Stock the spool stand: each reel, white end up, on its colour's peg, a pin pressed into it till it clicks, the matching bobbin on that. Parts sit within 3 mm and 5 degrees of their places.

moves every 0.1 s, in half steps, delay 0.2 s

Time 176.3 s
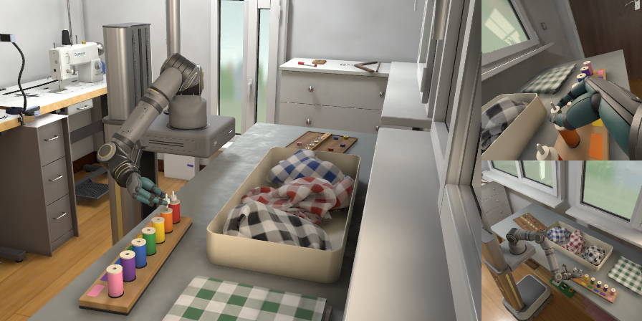C520 R456624519591538482481500402004t512528604i513550605m506538553e457560601

R499506504
R499512506
R499514504
R501514502
R502514500
R502514500
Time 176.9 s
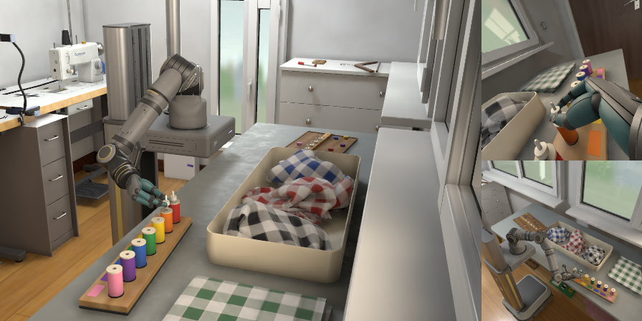C520 R456626520591538482481501402004t512528604i513550605m506538553e456562601

R502516500
hold
hold
hold
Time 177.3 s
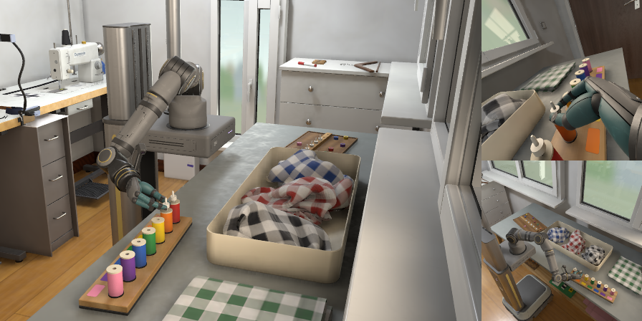C520 R456628520591537482481500402004t513528604i513551605m506538553e456563600

R502502500t500511497i502488496
R502500500t500504499i501496499
Rt500499500i500501500
Rt500499500i500501500
Rt500498500i500501500
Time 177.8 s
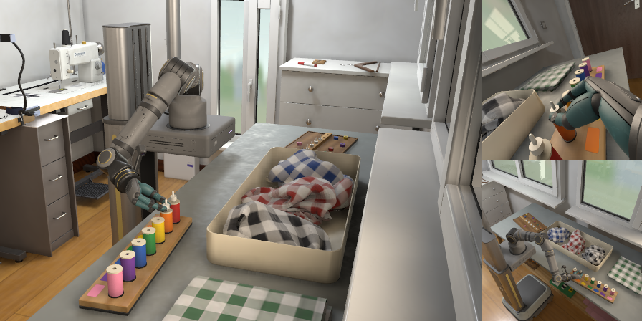C520 R456628520591538482481500402006t514527604i513552606m506538553e456563600

Rt500498500i500502500
Rt499494500i499506500m500500501
R502496500t499494500i499507499m500500503
R502474500i500505499m500500505
R502452500500500502500i500502500m499500505
R502436500498494510500m499500505
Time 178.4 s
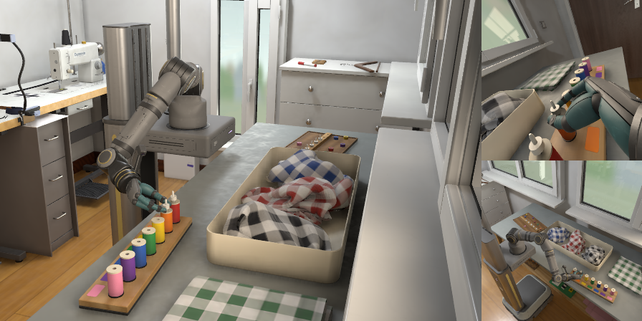C520 R456628520591538482481500402014t513521604i512558605m506538555e456562600

R504436501495488521500m500499504
R504446501492482531500m500500502
R506458501490478539500m500500502
R510466502490476541500
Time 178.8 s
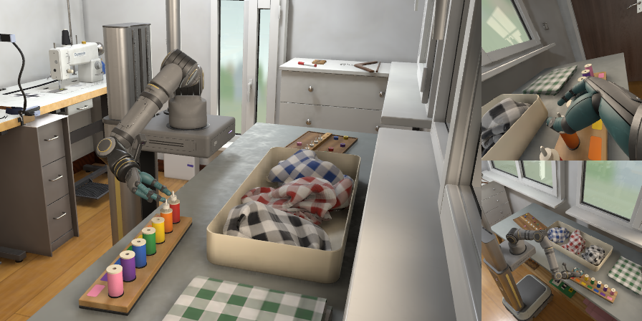C520 R456619520589543485484498401016t513520604i513560606m505537560e458555602

R511468505489476543500
R515470508489476543500
R516472512489476543500
R517478515489476543500
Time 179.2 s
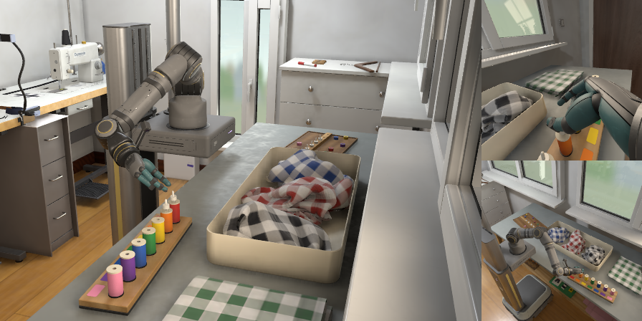C520 R457614521578562492498490401016t513520604i513560606m505537562e462551604

R521480516489476543500e539478516
R522484518489474543500e543482517
R524486518489474543500
R524488520491474543500
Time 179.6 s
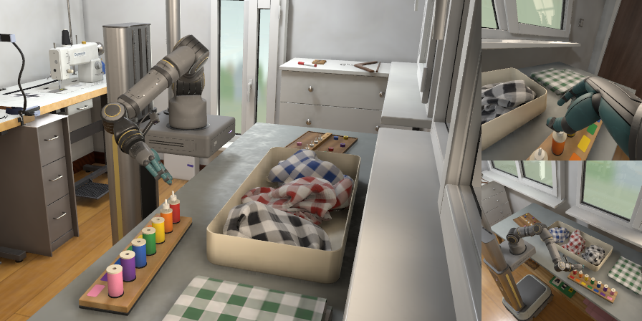C520 R459611523562579498515485402016t513520604i513560606m505537562e468547607

R524490520491476543500
R524492520489476543500
R525496523489476543500
R525496523489476543500
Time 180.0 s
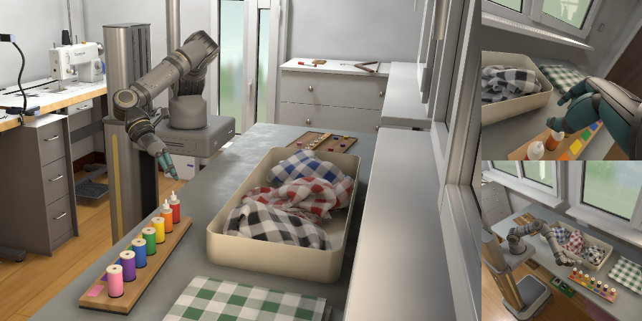C520 R462610527541591500532486406016t513520604i513560606m505537562e474544611

R525498523489476543500
R523498522489476543500
R524498520492478541500
R517500515495484530500
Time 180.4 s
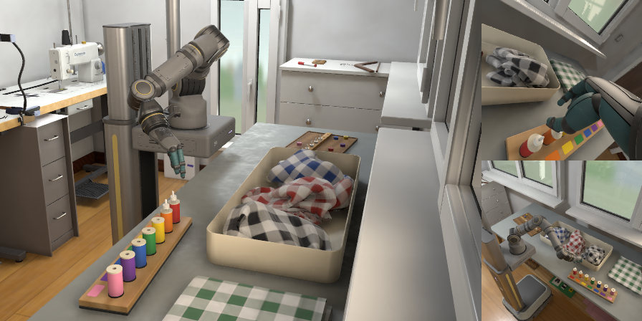C520 R465609530518598498548489413016t513520604i513560606m505537562e481540616

hold
hold
R502498500
hold
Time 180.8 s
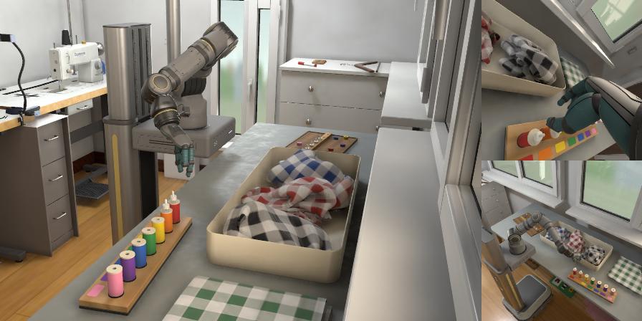C520 R467610532503600496556495417016t513520604i513560606m505537562e485539619

hold
Rt499499500i500501500m500499501
Rt499493501i501508501m500500510
Rt499482501i502517501m499508527
Rt500475500i504523500m498532540
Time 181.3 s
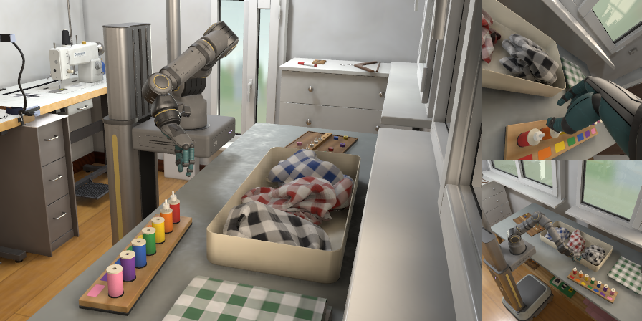C520 R467609532503600496556495417018t513518605i513562606m505536564e485539619

Rt501476498i505520498m500551532
Ri506513497m501541516
Rt500493498i504506498m502526502
Rm501511500
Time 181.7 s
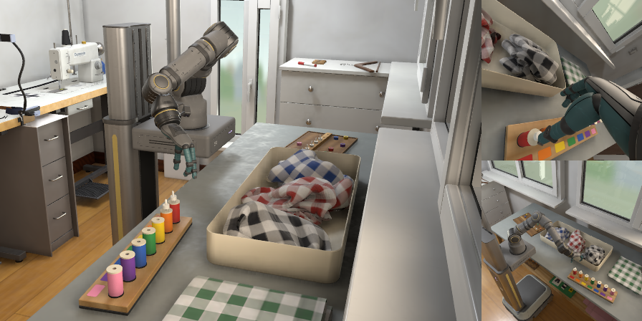C520 R467609532503600496556495417078t513492604i518585606m504579606e485539619

hold
hold
R530502522500490500500t500510501i500497500m500492500e516494516
R559502544500482500500t500516502i500491500m500488500e527482533
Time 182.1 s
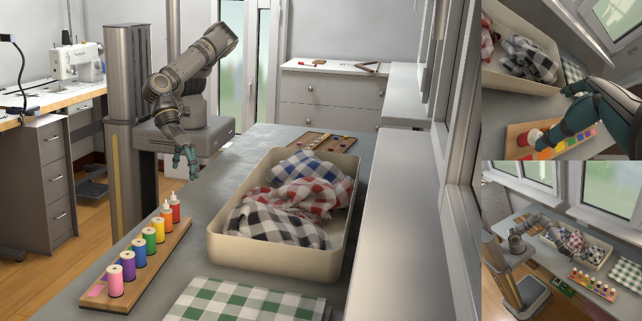C520 R467609532503600496556495417081t513489603i520585605m505590605e485539619

R590504568500472500500t500515501i500491500m500489500e536470554
R607504582500468500500t500512500m500489500e535464565
R614504588500466500500t500510500i500494499m500488500e532464572
R617504591500466500500t500505500i500491500m500488500e527466573
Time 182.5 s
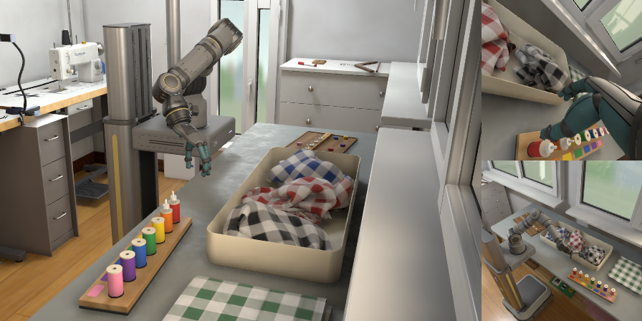C520 R479610541503600496566495425058t513506605i520575606m505577606e490536626

R618504589500466500500t500505500i500491500m500495500
R618504589502464500500t500504500i500497500m500496500
R618504589502464500500t500499500m500499500
R617504591502464500500t500503499i500498499m500496499e511478563
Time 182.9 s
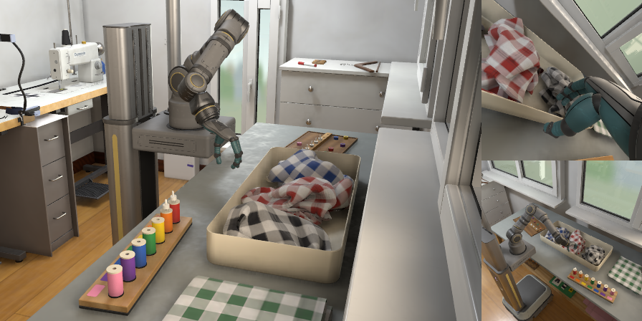C520 R498611556504600496579495439042t513512605i520567606m505567606e494530638

R617506593500464500500t500501500m500499500e509480562
R614506597500464500500t500505499m500497499e506484559
R609504599500464498500t500501500m500501500e500484556
R607504601502466499500
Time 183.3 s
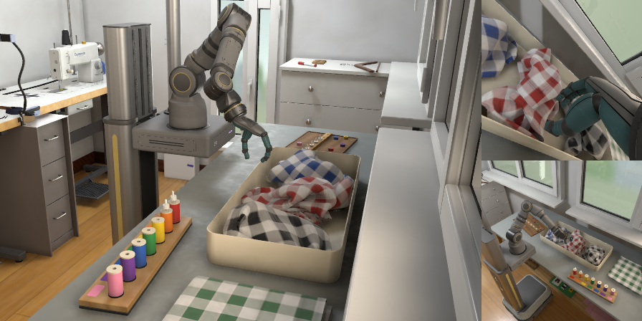C520 R517612571504600497590495456038t513514604i520565605m505564605e495526648

R602504604502466500500t500499500m500501500
R601504608502466500500t500499500
R596504613500464500500
R591502615500464498500e491490545
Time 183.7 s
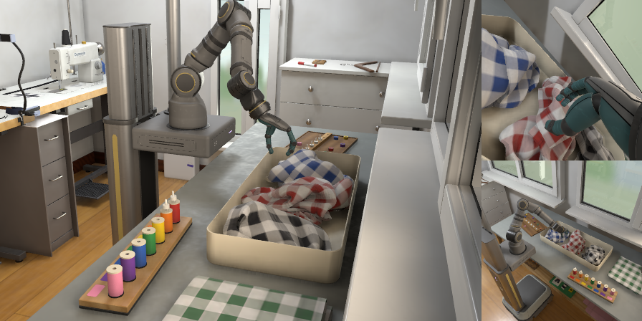C520 R534612588504600498597495475038t513515604i520565605m505565605e495524657

R585502620500464498500e493492544
R583502622500464500500
R578502625500466500500
R573504628502466500500
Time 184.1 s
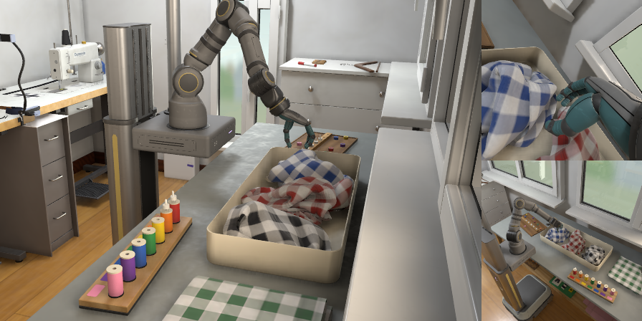C520 R548613608505600499600495495038t513514604i520565605m505565605e493522664

R566502630502466500500
R562502633502464500500e493500535
R557500636500464500500e495502538
R552502637500464498500e495504538
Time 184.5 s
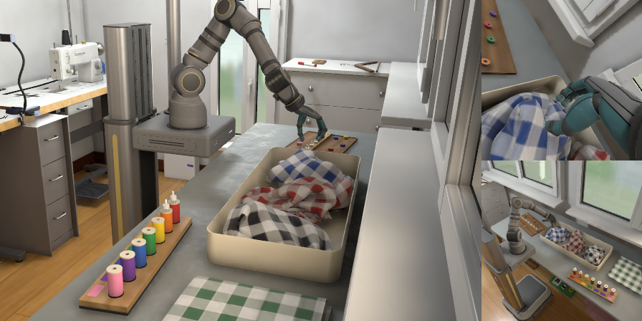C520 R560613629505600500599495514038t513514604i520565605m505565605e491521670

R548502640500464498500e495504536
R541502640500466500500
R536500643502464500500
R533500642502466500500
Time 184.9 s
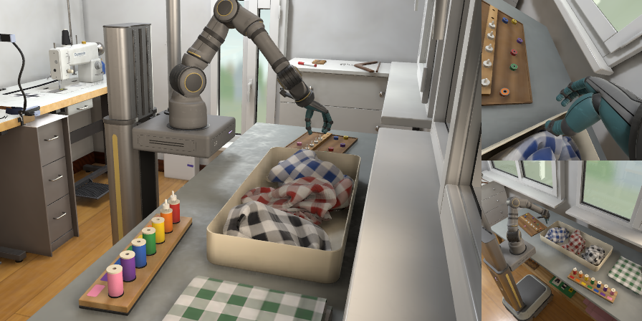C520 R568614652505600501594495534038t513514604i520565605m505565605e491522676

R531498642502466500500
R528498643500466500500e504514540
R528498643500464498500e508520543
R528502645500464498500
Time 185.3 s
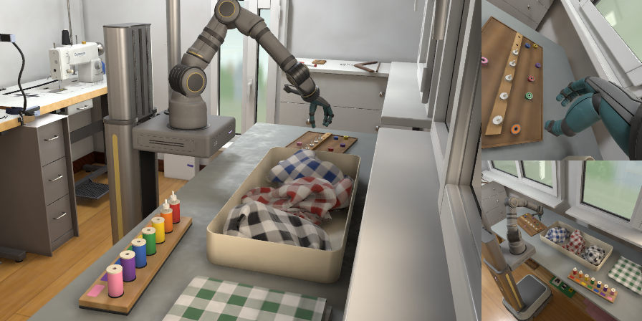C520 R573614676504600502586496551038t513514604i520565605m505565605e490523681

R528504643502464499500
R528510643502466500500
R529524639502466500500
R527540632500466500500e538558547
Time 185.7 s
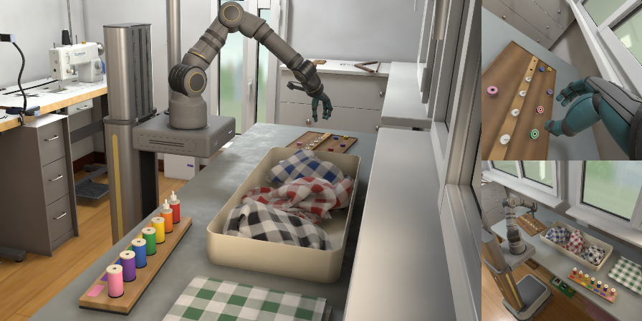C520 R577614700504600503573495568038t513514604i520565605m505565605e493528688

R524566617500464500500e545570542
R519586597500466498500e551580535
R513592565502472499500e549574520
R508584535502482499500
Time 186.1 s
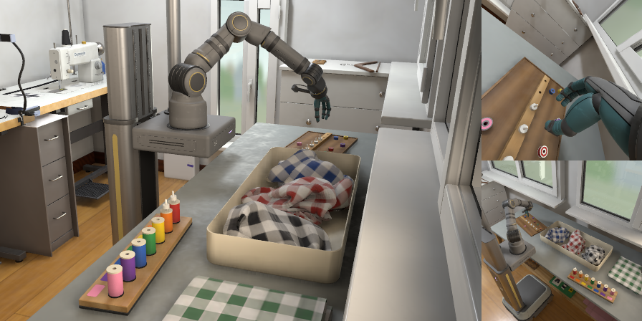C520 R581623720503600503559496581038t513514604i520565605m505565605e500538696

R503554513
R501528502
hold
hold
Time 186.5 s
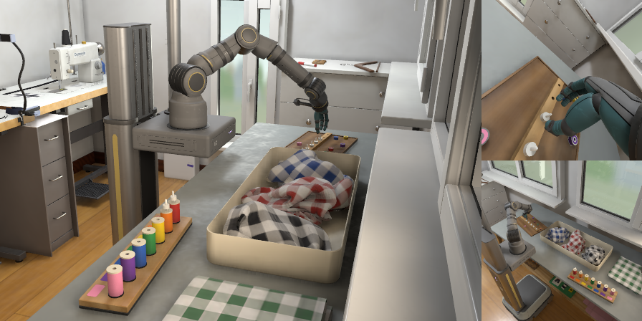C520 R582635725503600504552495585038t513514604i520565605m505565605e505546697

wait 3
R499498498
R497498497
R497498497500498500500
R499498498
hold
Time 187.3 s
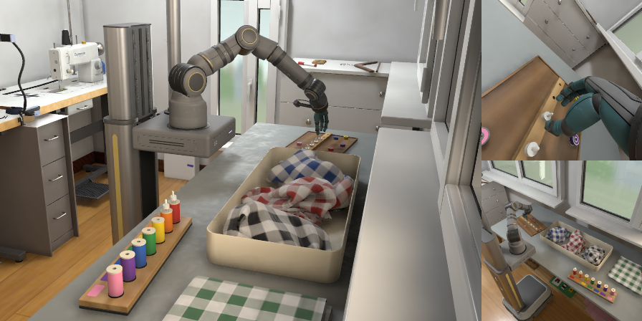C520 R582635725503600504552495585038t513514604i520565605m505565605e505546697

hold
R503516497t500502500i500498500m500498500
R503532495502502500500t500504500i500496500m500496500
R503542495t500504500m500496500
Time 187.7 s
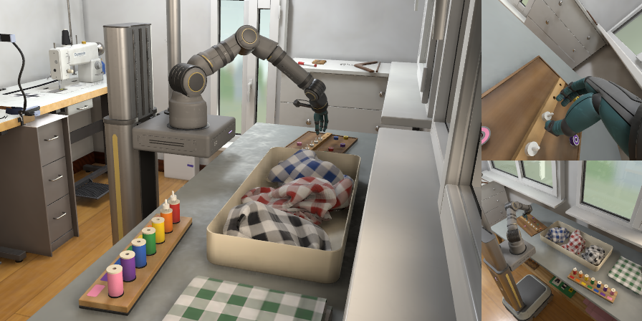C520 R582635725503600504551495586038t513514604i520565605m505565605e505546697

R501538496t500504500i500496500m500496500
R500524498t500504500i500496500m500496500
Rm500496500
Rt500503500i500496500m500496500
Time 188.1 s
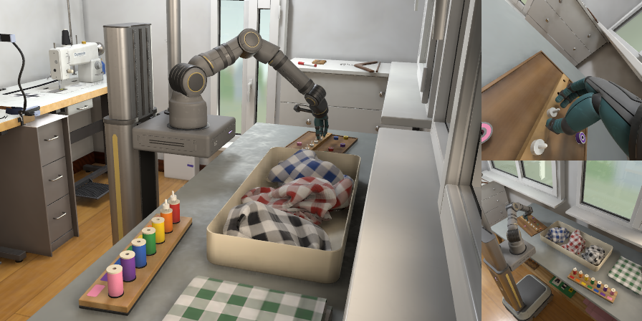C520 R583641724503600505552495585029t513519604i520560605m505560605e507550696

Rt500504500i500496500m500496500
Rm500496500
Rt500505500i500496500m500496500
Rt500505500i500496500m500496500
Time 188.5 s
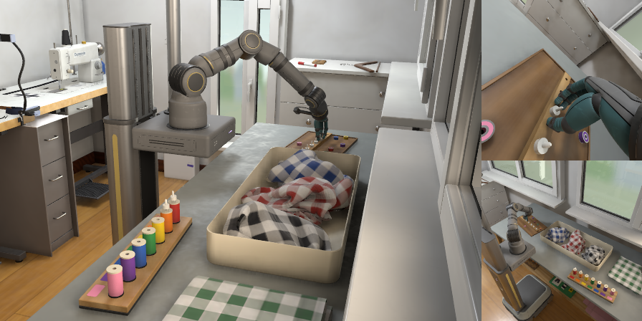C520 R583641724503600504552495585022t513520604i520556605m505555605e507550696

Rt500505500m500496500
Rt500505500i500496500m500496500
R500500500t500506499i500496500m500496500
R500488500t500506499i500501500m500495500
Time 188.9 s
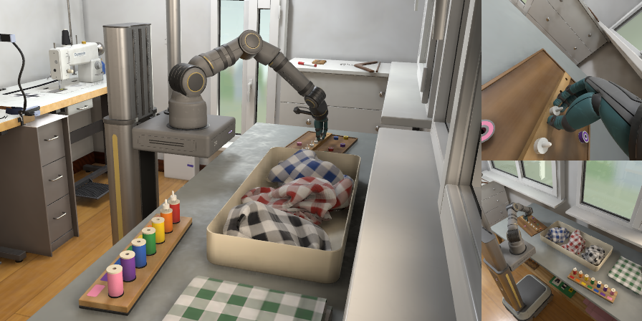C520 R583641724503600504552495585015t513524605i520552605m505551605e507550696

R500472498t500506500m500501500
R499450496500502500500t500505499i500497499m500498499
R498434493500504500500t500509497i499494499m500495497
R497422489500508500500e471456501
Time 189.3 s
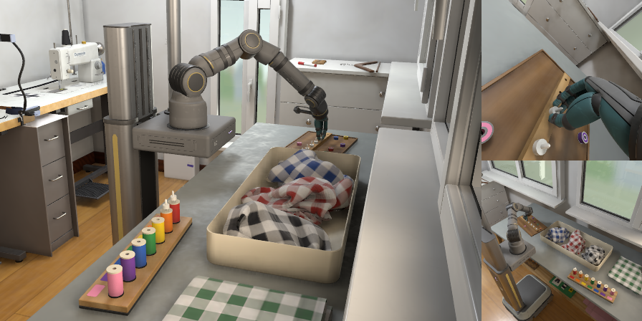C520 R583639724503600505552495585011t513527605i520552605m505550606e506548696

R497416481500510500500t501509497m500494497e467452498
R494416468500512500500t501510497e465450493
R492418457500512500500e467448485
R489428444500512500500i499495498e468450480
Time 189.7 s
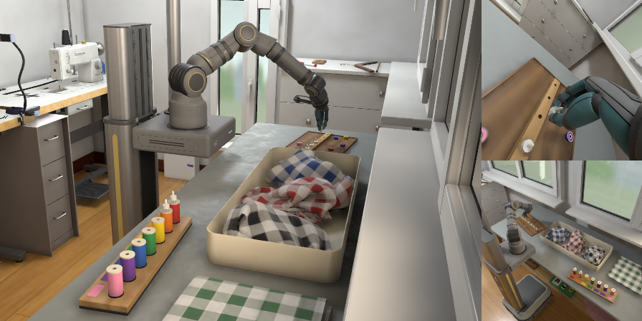C520 R582627723503600504556495583009t513528604i520550605m506549605e501540696

R486438433500512500500t501511496e471454474
R484452422500510500500e476460471
R482460415500510500500m499494497e479464470
R483470409500510500500
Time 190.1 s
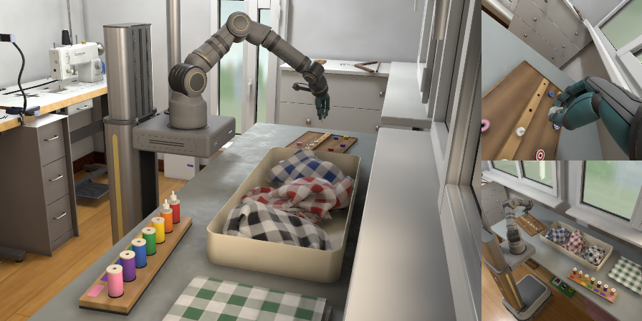C520 R581616714504600504561494579009t513528604i520550605m506549605e496532692

R482480409500512502500t501512496i499494498
R482488407500512502500
R482494409500512502500
R482496409500512500500
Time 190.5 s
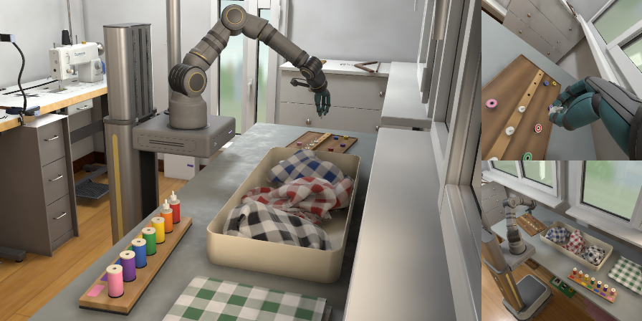C520 R578611699504600504566495575009t513528604i519550605m505548605e493527687

R484498414500510500500t501513496
R488500439m500494497e499494487
R494500466500504500500i499493498
Rm500493497
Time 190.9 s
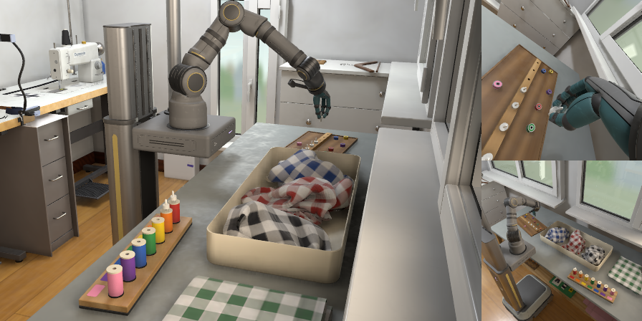C520 R575610685504600504571494571009t513528604i519550605m505548605e493525682

hold
hold
R495498470500506500500
R488498439500514500500
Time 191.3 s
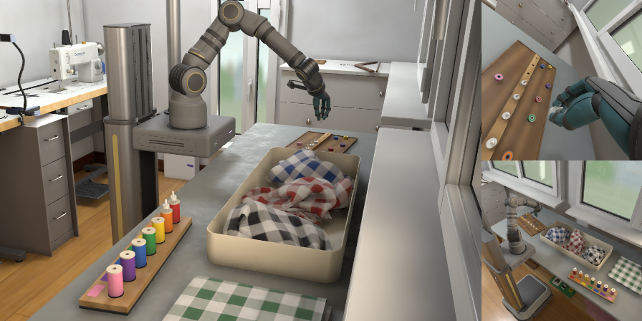C520 R575610682504600504571495570009t513528604i520550605m505548605e493525682

R483498413500522500500
R479500402500524502500
R481500403500524502500
R482500409500522502500e500496482
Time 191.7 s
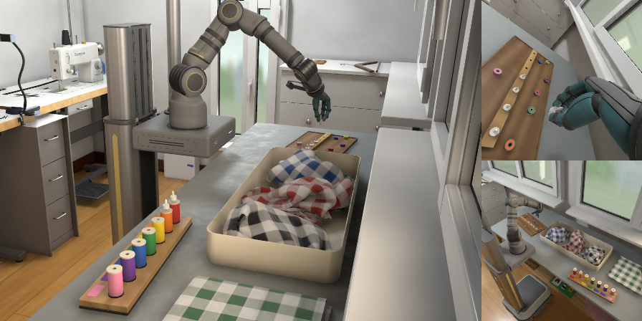C520 R573610673504600503577494564009t513528604i520550605m505548605e492523679

R487500435500516500500e503498488
R493498463e501500496
hold
R499500496
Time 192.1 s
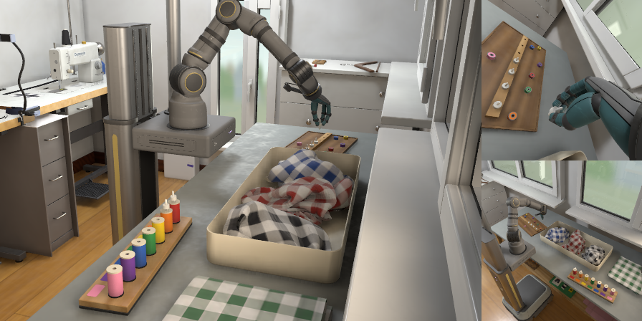C520 R570610660504600503583495555009t513528604i520550605m505548605e492523676

hold
hold
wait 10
R520506517502500500500
R538518536
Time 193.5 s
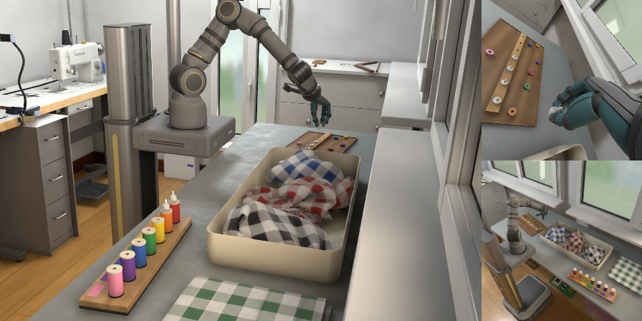C520 R570610659504600503584495554009t513528604i520550605m505548605e492523676

R550540548
R545560544502500500500
R530578530
R516590516e549548510
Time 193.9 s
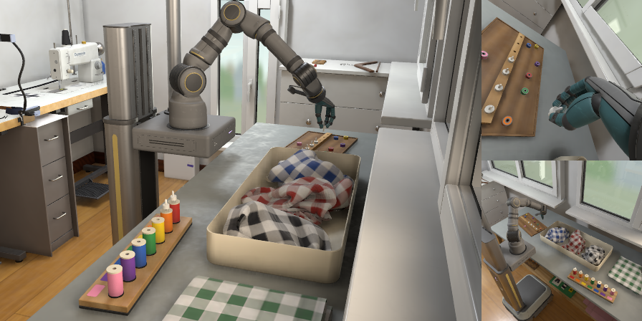C520 R576616666504600504584495554009t513528604i520550605m505548605e497527679

R507596506502500500500e548550506
R502596500e547552503
R498588500502500500500e539550500
R499576498
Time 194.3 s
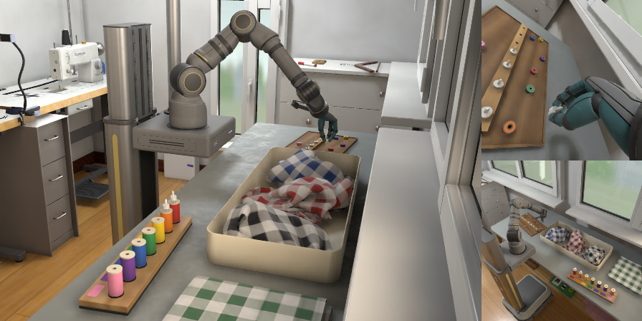C520 R579631668503600504584495554008t513528604i520550605m505548605e505535680

R499550498
hold
hold
Ri499492497m500495498
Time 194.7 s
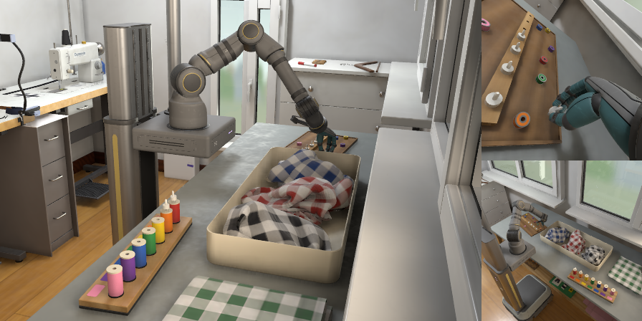C520 R578641668503600505584495554008t513528604i520550605m505548605e510541680

hold
hold
Rt499503501i498499500m500502500
Rm500503500
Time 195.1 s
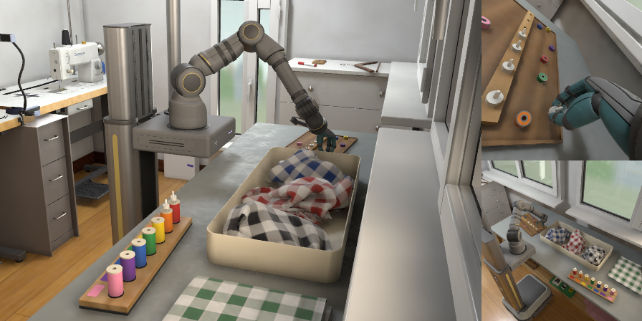C520 R578641668503600505584495554008t513528604i520549605m505548605e510541679

hold
Rt500507499m500501499
Rt501508498i499498500m500499499
Rm499496499
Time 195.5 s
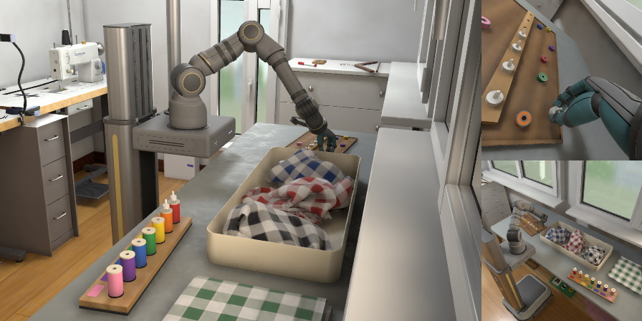C520 R578641668503600505584495554011t511528606i519551606m505551605e510541679

hold
hold
hold
R500476500t500500498m501496499
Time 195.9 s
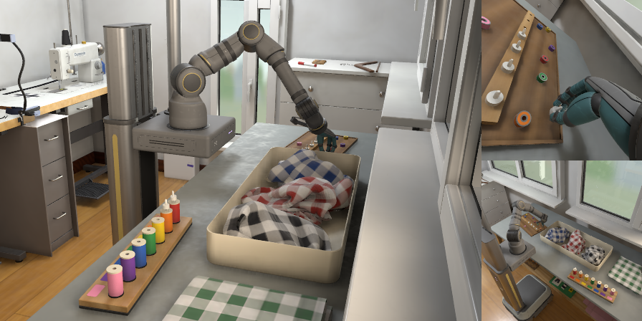C520 R578641668503600505584495554010t512529605i518552607m505551605e510541679

R500452500t499498499i499498500m501495499
R500426500t499498499m501494499
R499414498t500502498i499499500m500494498
R499408498t501507498m500496498
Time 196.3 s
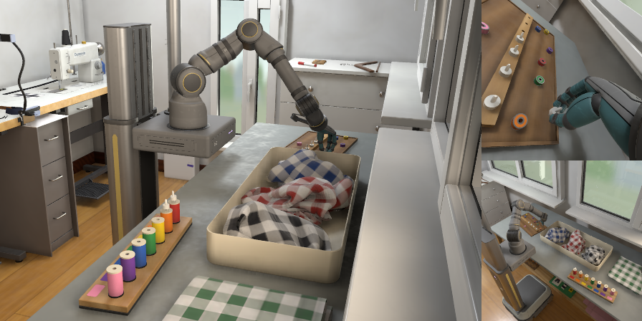C520 R578635668503600505584495554012t511525605i518551607m506548605e507538679

R498408493t502512497m500498498
R491410487e459458498
R484416480e460462496
R473432467t500504501m499500500
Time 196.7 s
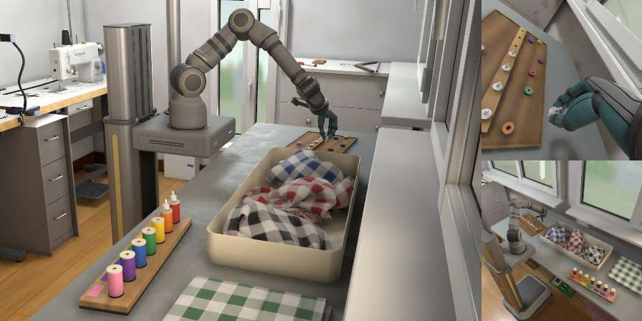C520 R578620667503600505584495554010t513528604i517552607m506549605e500530679

R469450459t499502501
R474472465i499498500m499498499
Rt499506500m499497499
Rt500508498m499496498
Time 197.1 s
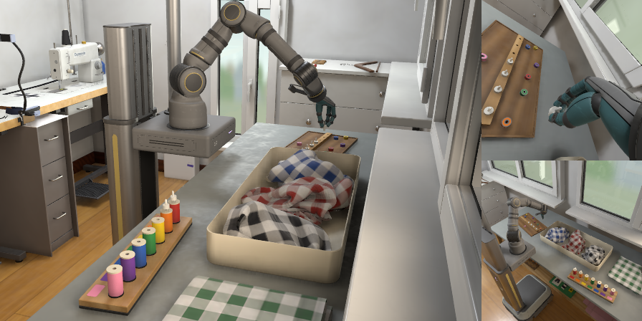C520 R574611662503600505584494554011t512527606i517552607m505550605e495525677

Ri499499500m500495498
hold
hold
Rt499500499m501499500
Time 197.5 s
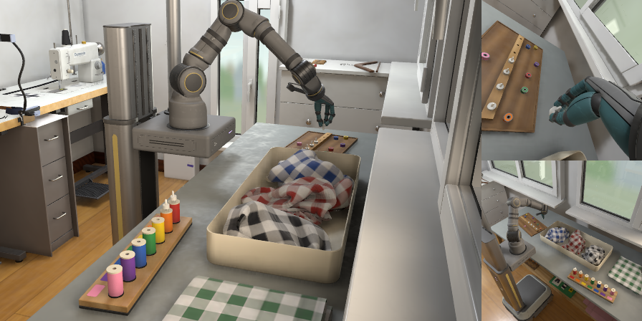C520 R573610661503600505584495554010t512529605i516553608m505549605e494524676

Rt499498499i499498500m501498500
R500500498t498498499m501497499
Rt499501498m500496498
Rt500505498m500498499
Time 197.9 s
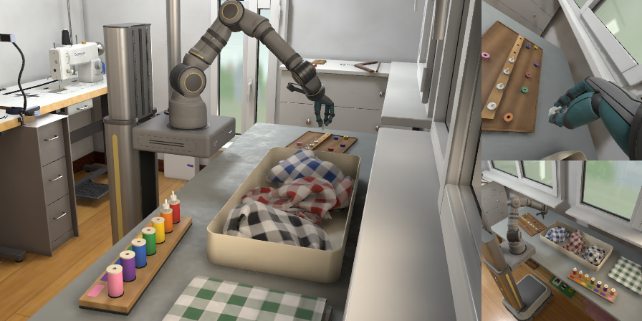C520 R573610661503600505584495554012t511526605i515552608m506549605e494524676

Rt501510498m500500499
Rm499500500
Rt501507500
Rt501506500
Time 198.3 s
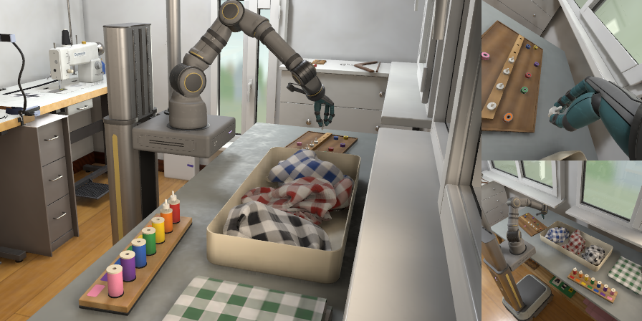C520 R573611661503600505584495554011t511528604i515553608m506550605e494524676

Rt501506500i500499500m501504500
Rt502507499
Rt502507498i500499500m502504499
Rt501502499m502504499
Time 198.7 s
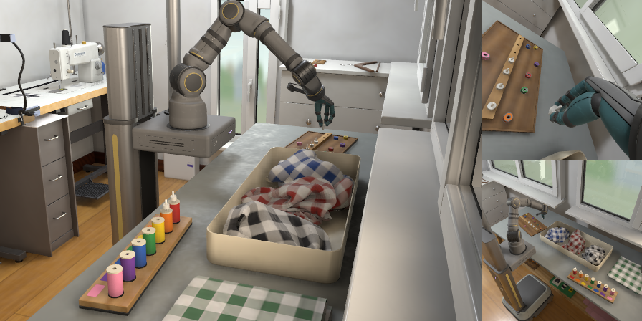C520 R573611661503600505584495554011t512530605i515555608m506553605e494524676

Rt500497500m501503500
Rt499496499
Rt499496500m500502501
Rt499497499
